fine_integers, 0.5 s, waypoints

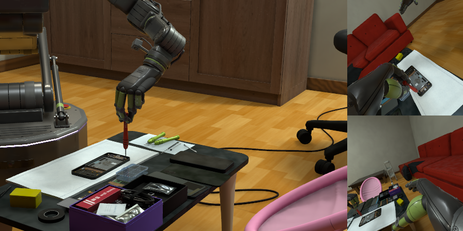R 579 -169 519, 6 86 -50, 97 6 22, 96, tips 15 -12 123, 21 106 124, 4 106 125, -13 107 122, -28 104 102. L 555 306 392, -2 -11 -99, -53 85 -8, 0, tips 13 -41 124, 25 -56 126, 6 -51 124, -11 -43 56, -22 -42 51. Camera 1878 70 796, -93 25 -28, 25 97 2
57946,-16883,51906,-14694,-17810,-10840,9600,1494,-1201,12307,2112,10564,12424,395,10632,12533,-1255,10667,12163,-2815,10435,10223,55530,30571,39208,8452,-29708,1564,0,1339,-4145,12425,2516,-5646,12606,624,-5118,12443,-1059,-4340,5584,-2207,-4180,5108

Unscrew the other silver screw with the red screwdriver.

57965,-16862,51894,-14693,-17816,-10847,9600,1492,-1200,12307,2112,10562,12425,393,10631,12533,-1256,10666,12164,-2816,10434,10224,55204,30487,39078,16237,-26685,1778,0,1591,-5029,12134,2212,-4756,12278,621,-4949,12319,-1079,-4359,5552,-2162,-4180,5114
